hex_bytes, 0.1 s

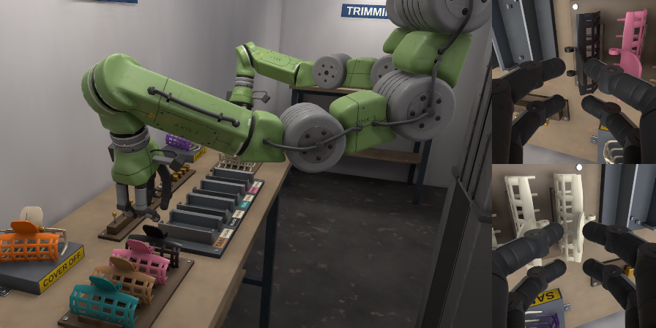R -11 362 1245, -9 94 -33, -24 -34 -91, 15, tips 18 -16 147, 18 15 146, -18 15 147, -18 -15 147. L -162 344 668, 9 94 31, -32 33 -89, 14, tips 18 15 147, 18 -15 146, -18 -15 146, -18 15 146. Base. Camera 1333, 2 35 94, 100 -4 0

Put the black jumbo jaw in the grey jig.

800800800800800800E128008008008008008008008008008008008007F383E8488097F57DEE26800800800800800800800800800800800800800800800
